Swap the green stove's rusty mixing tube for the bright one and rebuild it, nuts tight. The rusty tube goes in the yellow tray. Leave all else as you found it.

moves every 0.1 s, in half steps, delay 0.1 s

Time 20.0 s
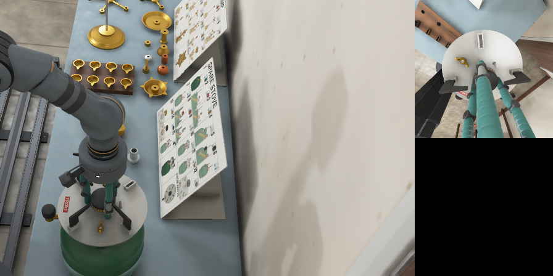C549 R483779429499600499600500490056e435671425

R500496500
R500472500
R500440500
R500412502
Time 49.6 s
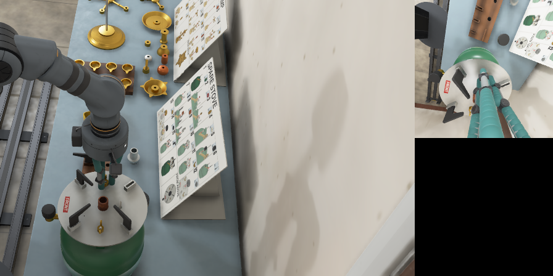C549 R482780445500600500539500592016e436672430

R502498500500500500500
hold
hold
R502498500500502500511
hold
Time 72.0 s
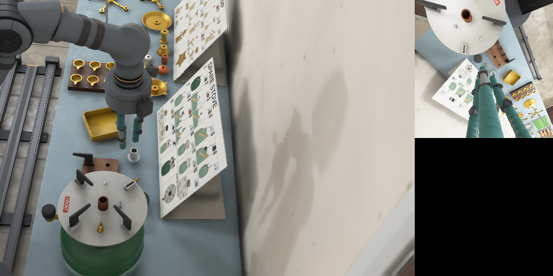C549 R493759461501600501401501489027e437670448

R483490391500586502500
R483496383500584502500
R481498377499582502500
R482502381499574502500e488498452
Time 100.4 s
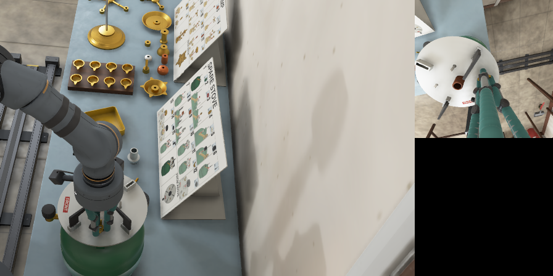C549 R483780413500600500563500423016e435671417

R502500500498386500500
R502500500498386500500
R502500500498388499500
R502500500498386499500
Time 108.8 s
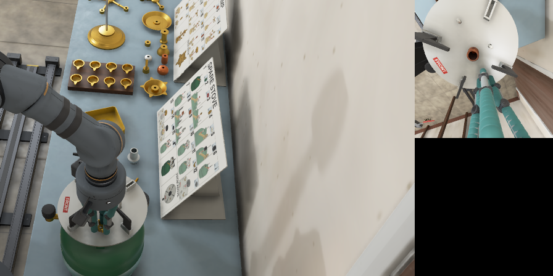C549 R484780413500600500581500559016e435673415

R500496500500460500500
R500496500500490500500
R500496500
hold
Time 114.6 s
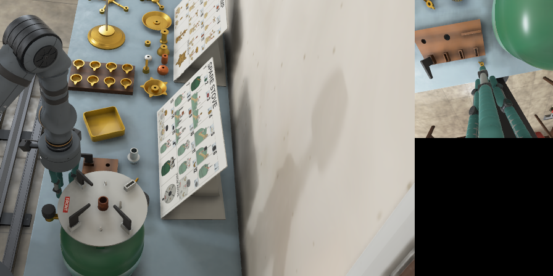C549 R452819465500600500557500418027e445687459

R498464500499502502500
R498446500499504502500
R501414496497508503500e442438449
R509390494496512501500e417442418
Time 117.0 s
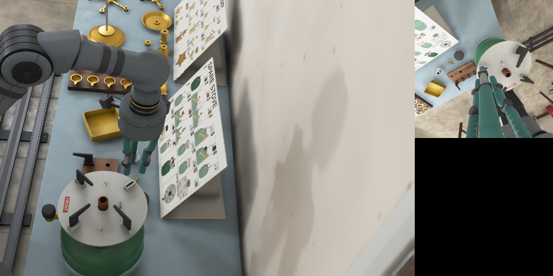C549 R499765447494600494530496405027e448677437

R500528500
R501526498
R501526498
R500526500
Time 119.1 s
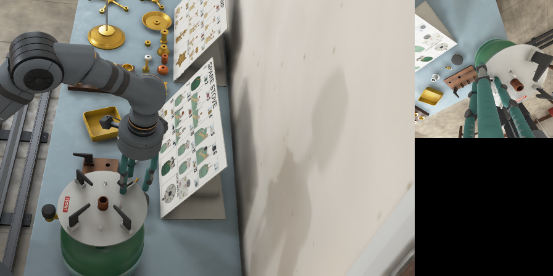C549 R499782446494600493530495405048e452681437

R498498500
R498488500
R498476500
R498464499
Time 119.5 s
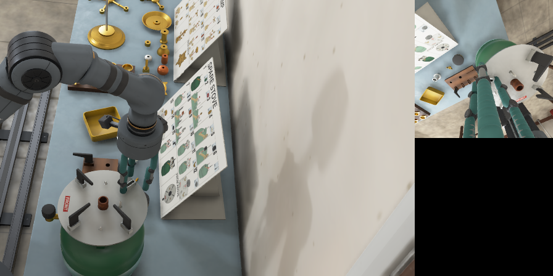C549 R499780446496600495529496405048e450680437

R498452500
R498450500
R498456500
R498474500
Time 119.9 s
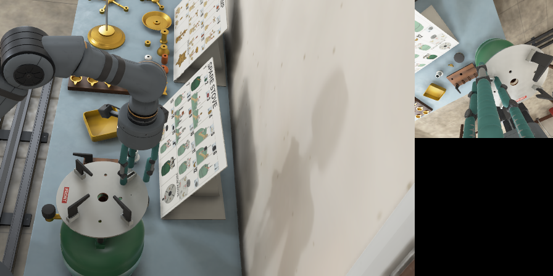C549 R499770447495600495529496404048e448677437

hold
hold
hold
R498496499495500505500
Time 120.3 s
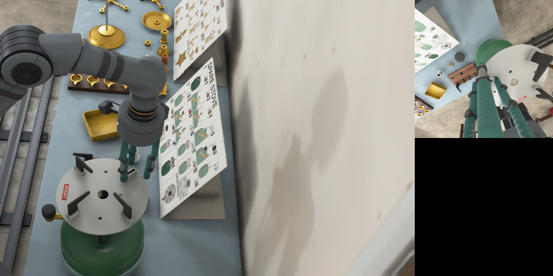C549 R499769447495600495529496404048e447677436

R497482505
R498460517497502503500
R494454543496506501500
R489470577498510500500
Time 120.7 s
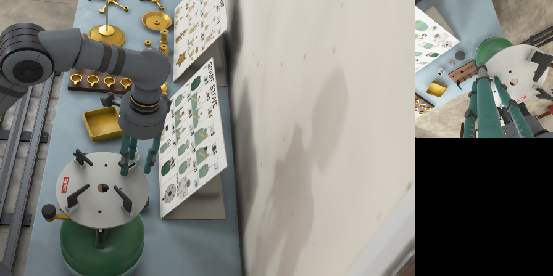C549 R499763451494600494527496404048e447676440

R487490602498514500500
R484498609497516503500
R486502607497516503500
R485510605499518502500
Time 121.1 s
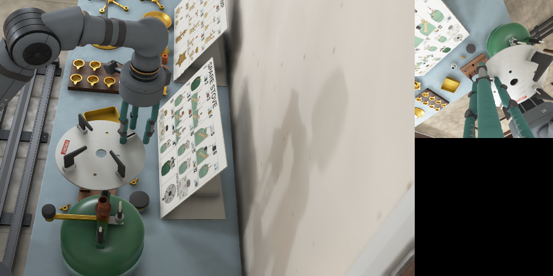C549 R497762474494600494515495401048e448678453

R484522601500520500500
R486534599498520500500
R485544595499520502500
R487554588499520502500e514540554
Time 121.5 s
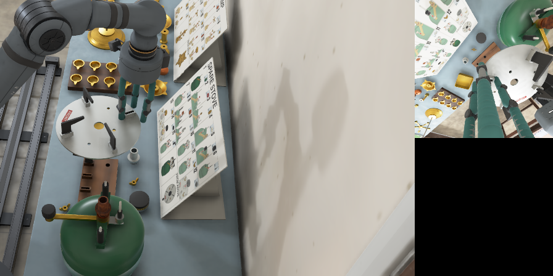C549 R494770496494600495498495400048e451683467

R487564580499522502500e515546552
R490572573499522504500e516548556
R491576570501520504500
R491582568499520504500
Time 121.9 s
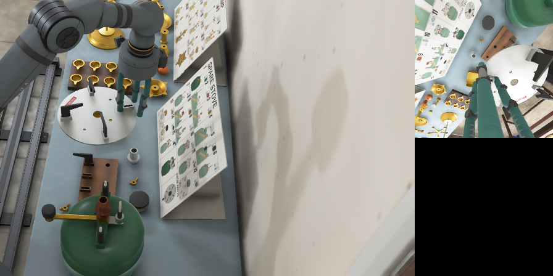C549 R492786514493600496481495402048e454693480

R490582565499520502500
R491582562500520502500
R490582565501518504500
R493580562499516504500
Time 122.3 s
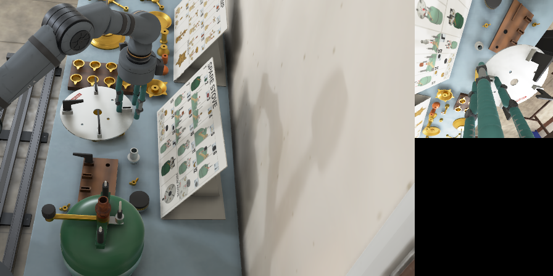C549 R490805528493600497465495406048e457707492

R491580564500514502500
R492578560500514502500
R493572545501510504500
R497568530501506504500
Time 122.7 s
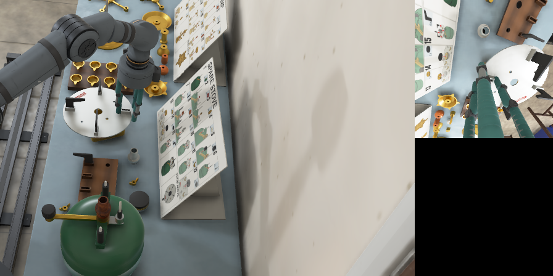C549 R489823541492600497455494411048e458724504

R500558515500504502500
R499546502
R500530498
hold
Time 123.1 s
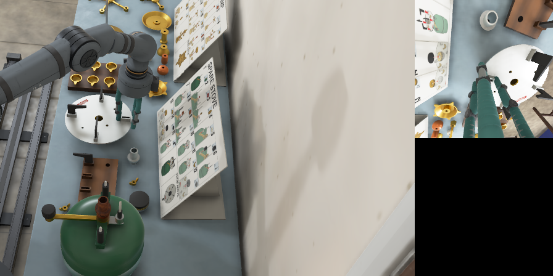C549 R489835544493600497454494412048e458734507

hold
R497494497501500504500
hold
R497496497501500506500
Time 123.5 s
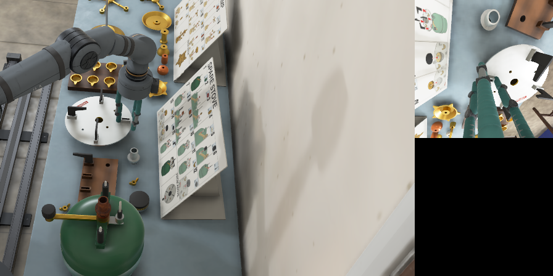C549 R489835544493600498454495412048e458733507

hold
hold
R498502499
R498508499
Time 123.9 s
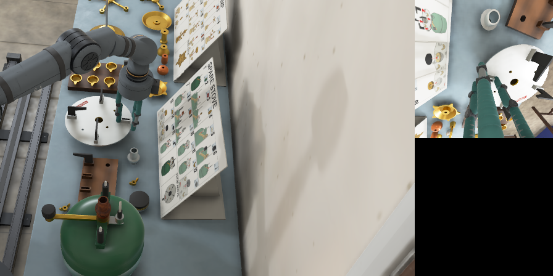C549 R489835544492600498454495411048e458734507

R497510497501500504500
R497510497
hold
hold
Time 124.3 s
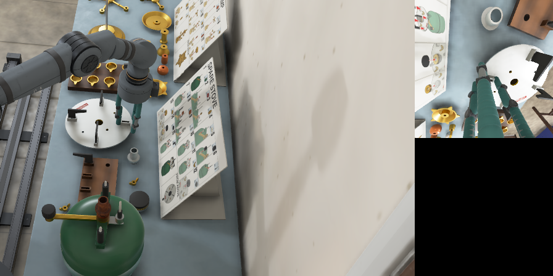C549 R489838543492600499454495411048e458736507

hold
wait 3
R495496497
R493494496
hold
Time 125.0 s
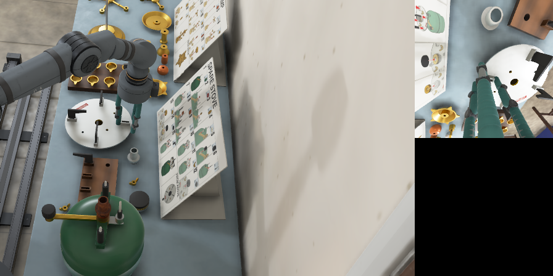C549 R489838543492600499454495411048e458736507

hold
hold
hold
R497500497500500500512
hold
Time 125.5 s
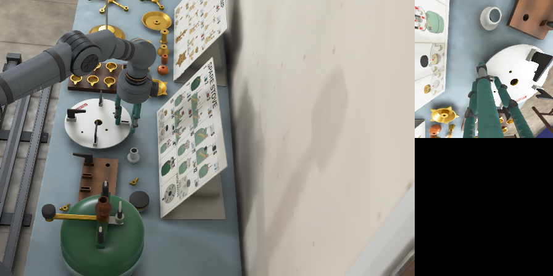C549 R488838543493600499454496411048e458735507

hold
hold
hold
hold
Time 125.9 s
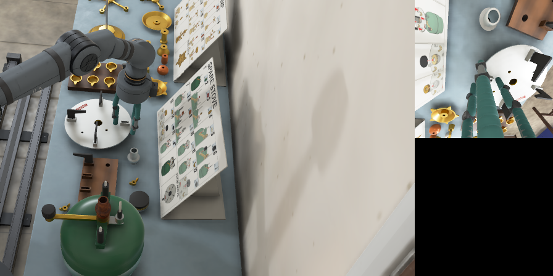C549 R488838543492600499454496411060e458735506

R500490500
R500464500
R500436498500498500500
R499412494500496500500
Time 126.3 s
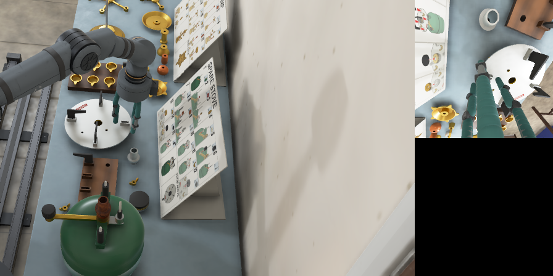C549 R488832543492600499454496411060e458729505

R497402480500490500500
R498402451500484500500
R498408426500476500500
R496412412500472500500
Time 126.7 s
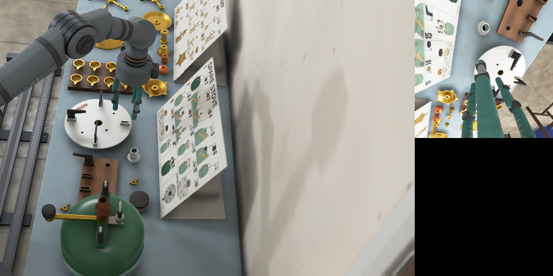C549 R488811536494600500463497407060e456708496

R494416411500468500500
R494416411500464500500e481428418
R496416410500462502500
R497418408500460502500
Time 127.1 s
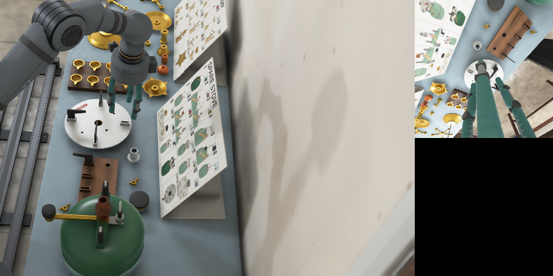C549 R487795519495600500484499401060e452694482

R497420408500460500500
R494424404500458500500
R495432400500458500500
R496442394498458499500
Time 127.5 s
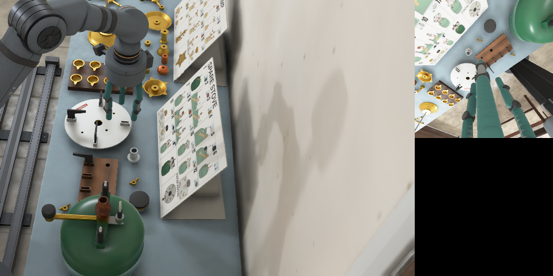C549 R486775496497600501518501402060e444678459

R496452387498458499500
R495462384498458500500
R496472379500460500500
R496484377500462498500
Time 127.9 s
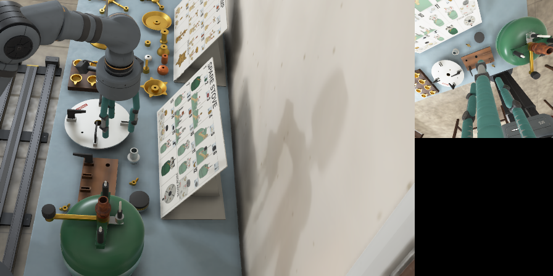C549 R485764472498600500548501413060e436672441

R496494377498466499500
R496498379498470500500
R498502385498472500500
R496506394498478499500
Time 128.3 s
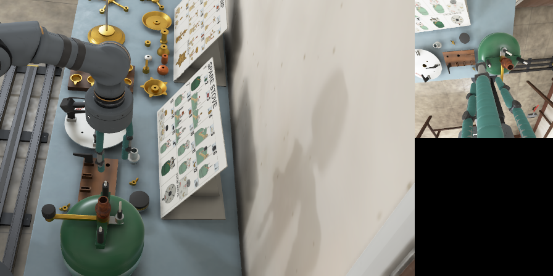C549 R483763445499600501569501428060e430669426

R495516415498484499500
R497536449498490500500
R501542479
R503526495
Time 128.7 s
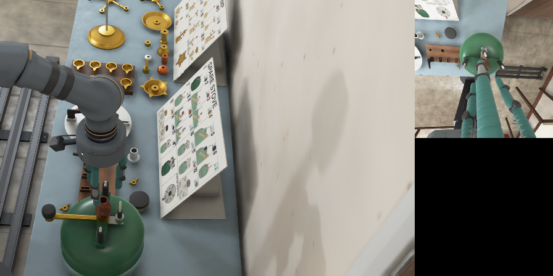C549 R482769429499600500577501436060e430670420

R500506500
hold
hold
hold
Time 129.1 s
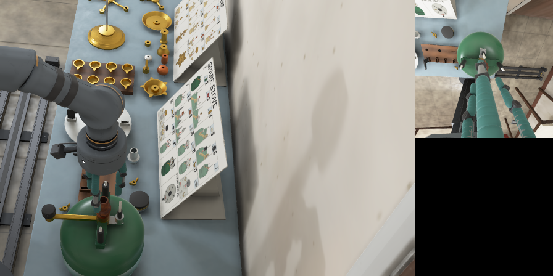C549 R482770429499600500577500436060e430670420

hold
R502500501
R505500503
hold
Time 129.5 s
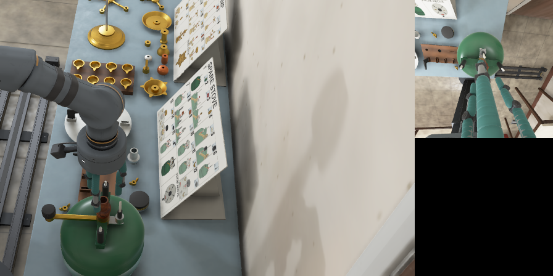C549 R483770429499600500577500436060e430670421

hold
hold
R498506500500498500476
R500512500
